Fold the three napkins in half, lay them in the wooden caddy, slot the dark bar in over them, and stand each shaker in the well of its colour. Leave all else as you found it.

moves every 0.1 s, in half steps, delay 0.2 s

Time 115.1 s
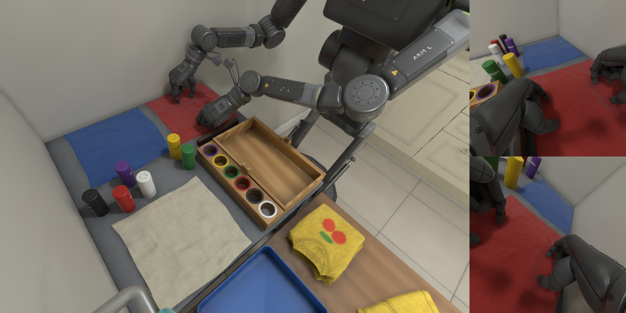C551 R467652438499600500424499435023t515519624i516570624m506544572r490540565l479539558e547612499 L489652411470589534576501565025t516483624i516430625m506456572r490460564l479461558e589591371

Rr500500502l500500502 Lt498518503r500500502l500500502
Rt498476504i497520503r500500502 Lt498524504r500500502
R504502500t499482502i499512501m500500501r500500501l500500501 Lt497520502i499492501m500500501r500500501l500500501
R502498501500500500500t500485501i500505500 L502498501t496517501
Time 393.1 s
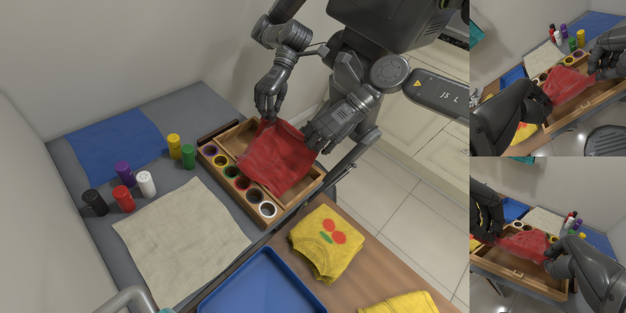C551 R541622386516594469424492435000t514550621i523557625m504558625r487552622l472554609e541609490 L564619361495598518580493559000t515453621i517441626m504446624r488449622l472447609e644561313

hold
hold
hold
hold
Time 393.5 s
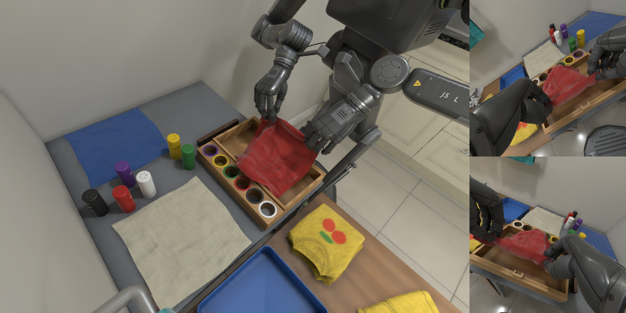C551 R541622386516594469424492435000t514550621i523557625m504558625r487552622l472554609e541609490 L564619361495598518580493559000t515453621i517441626m504446624r488449622l472447609e644561313

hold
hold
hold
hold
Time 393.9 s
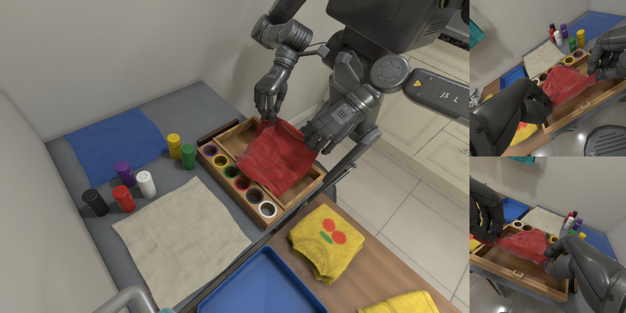C551 R541622386516594469424492435000t514550621i523557625m504558625r487552622l472554609e541609490 L564619361495598518580493559000t515453621i517441626m504446624r488449622l472447609e644561313

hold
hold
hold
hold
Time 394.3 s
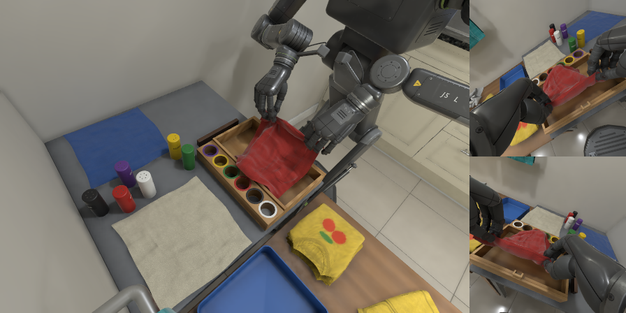C551 R541622386516594469424492435000t514550621i523557625m504558625r487552622l472554609e541609490 L564619361495598518580493559000t515453621i517441626m504446624r488449622l472447609e644561313

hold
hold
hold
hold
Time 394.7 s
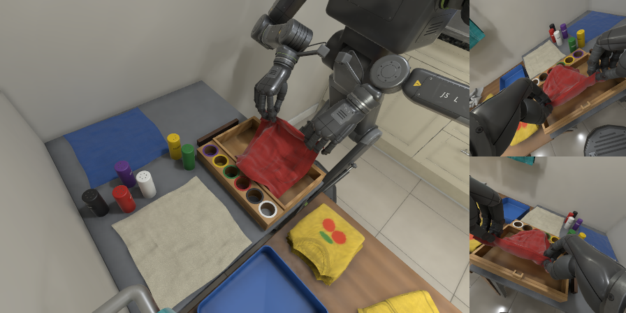C551 R541622386516594469424492435000t514550621i523557625m504558625r487552622l472554609e541609490 L564619361495598518580493559000t515453621i517441626m504446624r488449622l472447609e644561313

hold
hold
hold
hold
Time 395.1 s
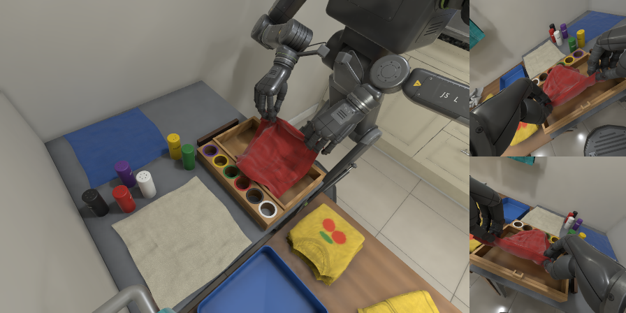C551 R541622386516594469424492435000t514550621i523557625m504558625r487552622l472554609e541609490 L564619361495598518580493559000t515453621i517441626m504446624r488449622l472447609e644561313

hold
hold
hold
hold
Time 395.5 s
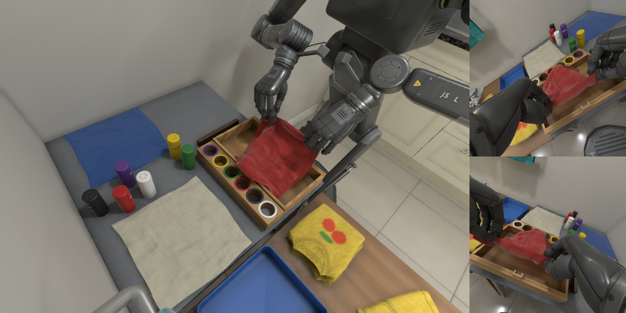C551 R541622386516594469424492435000t514550621i523557625m504558625r487552622l472554609e541609490 L564619361495598518580493559000t515453621i517441626m504446624r488449622l472447609e644561313

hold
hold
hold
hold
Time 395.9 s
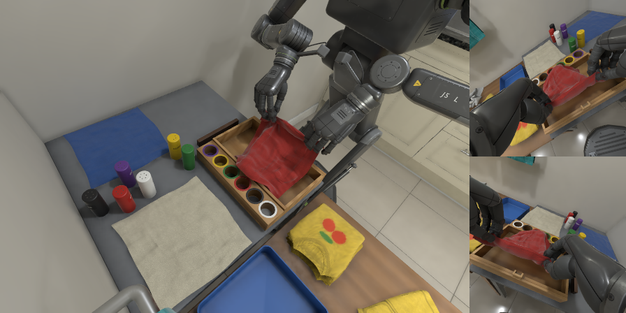C551 R541622386516594469424492435000t514550621i523557625m504558625r487552622l472554609e541609490 L564619361495598518580493559000t515453621i517441626m504446624r488449622l472447609e644561313

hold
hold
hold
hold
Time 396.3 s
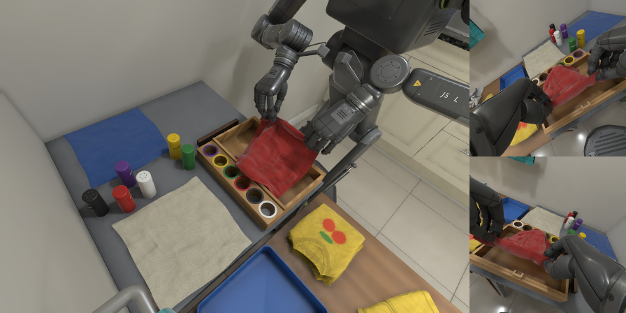C551 R541622386516594469424492435000t514550621i523557625m504558625r487552622l472554609e541609490 L564619361495598518580493559000t515453621i517441626m504446624r488449622l472447609e644561313

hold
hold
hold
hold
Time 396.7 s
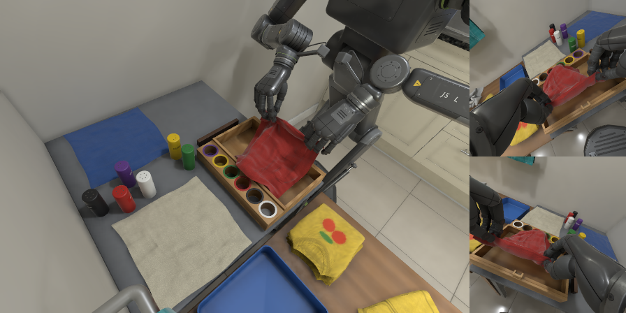C551 R541622386516594469424492435000t514550621i523557625m504558625r487552622l472554609e541609490 L564619361495598518580493559000t515453621i517441626m504446624r488449622l472447609e644561313

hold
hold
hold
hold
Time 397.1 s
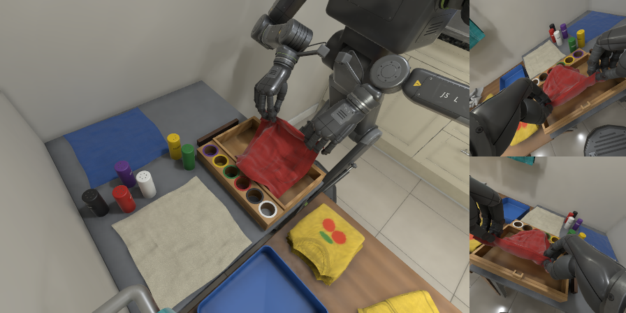C551 R541622386516594469424492435000t514550621i523557625m504558625r487552622l472554609e541609490 L564619361495598518580493559000t515453621i517441626m504446624r488449622l472447609e644561313

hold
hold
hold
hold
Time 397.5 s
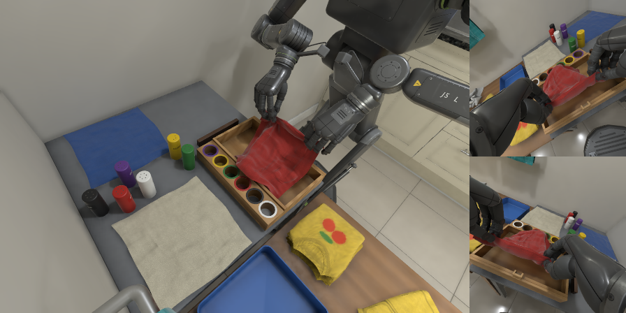C551 R541622386516594469424492435000t514550621i523557625m504558625r487552622l472554609e541609490 L564619361495598518580493559000t515453621i517441626m504446624r488449622l472447609e644561313

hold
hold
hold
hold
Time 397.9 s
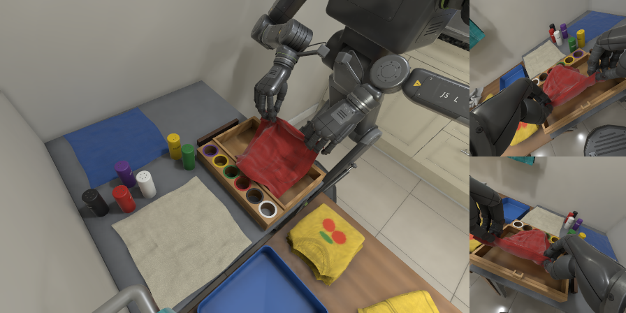C551 R541622386516594469424492435000t514550621i523557625m504558625r487552622l472554609e541609490 L564619361495598518580493559000t515453621i517441626m504446624r488449622l472447609e644561313

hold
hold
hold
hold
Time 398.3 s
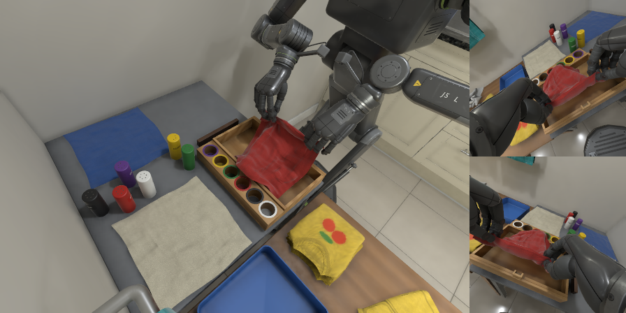C551 R541622386516594469424492435000t514550621i523557625m504558625r487552622l472554609e541609490 L564619361495598518580493559000t515453621i517441626m504446624r488449622l472447609e644561313

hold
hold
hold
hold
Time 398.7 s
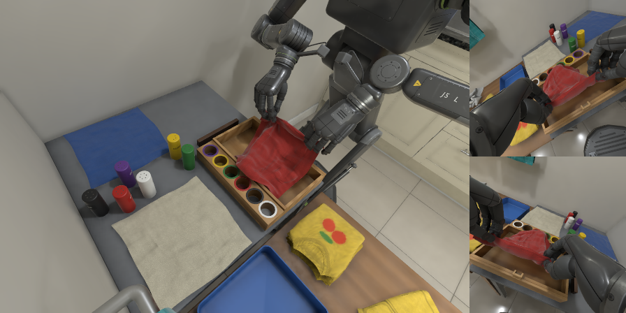C551 R541622386516594469424492435000t514550621i523557625m504558625r487552622l472554609e541609490 L564619361495598518580493559000t515453621i517441626m504446624r488449622l472447609e644561313

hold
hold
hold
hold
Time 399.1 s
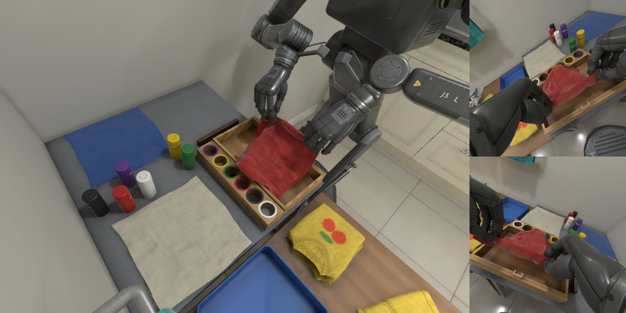C551 R541622386516594469424492435000t514550621i523557625m504558625r487552622l472554609e541609490 L564619361495598518580493559000t515453621i517441626m504446624r488449622l472447609e644561313

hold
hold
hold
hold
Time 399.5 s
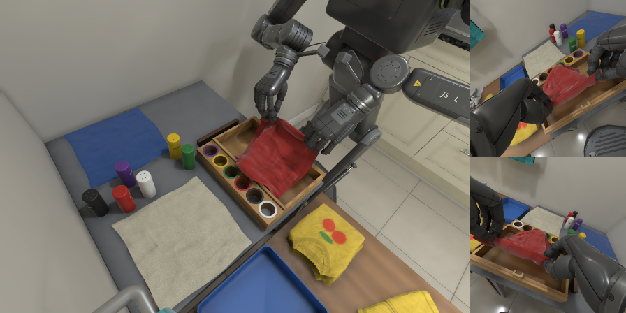C551 R541622386516594469424492435000t514550621i523557625m504558625r487552622l472554609e541609490 L564619361495598518580493559000t515453621i517441626m504446624r488449622l472447609e644561313

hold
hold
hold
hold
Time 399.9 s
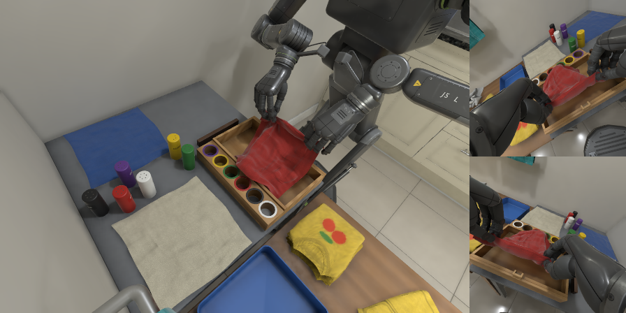C551 R541622386516594469424492435000t514550621i523557625m504558625r487552622l472554609e541609490 L564619361495598518580493559000t515453621i517441626m504446624r488449622l472447609e644561313

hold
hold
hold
R500498504 L500498500
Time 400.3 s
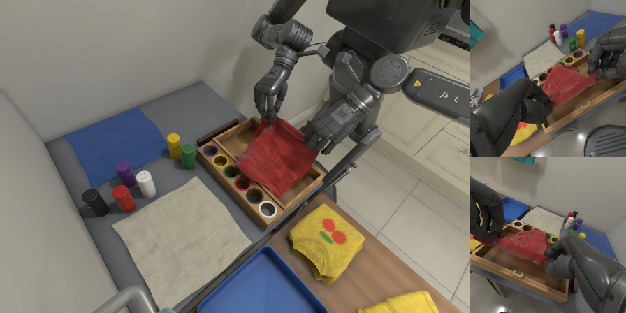C551 R541622386516594469424492435000t514550621i523557625m504558625r487552622l472554609e541609490 L564619361495598518580493559000t515453621i517441626m504446624r488449622l472447609e644561313

R501498506 L501498503
R505498508501500498500 L502496504
R506496509 L504496505
R507496512501500498500e495496504 L504496505501500498500
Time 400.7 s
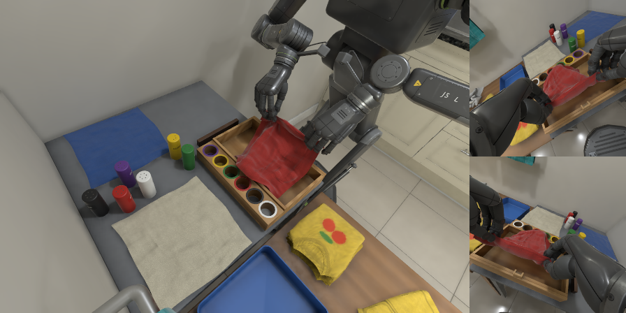C551 R542622387516594469424492435000t514550621i523557625m504558625r487552622l472554609e542609491 L564619361495598518580493559000t515453621i517441626m504446624r488449622l472447609e644561313

R507496512501500498500 L504498505
R507496512502500497500 L504496505501500498500
R509496513 L506496506
R509496513 L506496506501500498500
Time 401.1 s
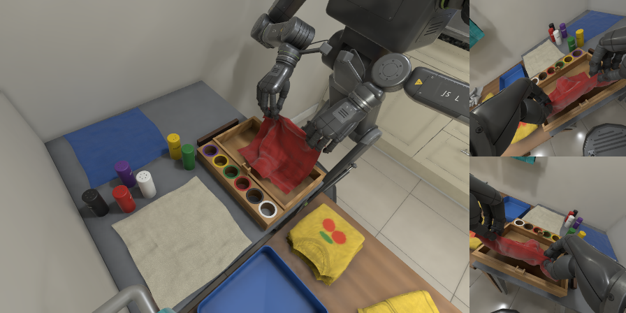C551 R543621388518594470424494435000t514550621i523557625m504558625r487552622l472554609e541608491 L565618362496598519580492559000t515453621i517441626m504446624r488449622l472447609e644561313

R509498513501500498500 L506496506
R507498512502500497500 L504496505501498498500
R505498510 L504496505
R504496509 L503498502501500498500
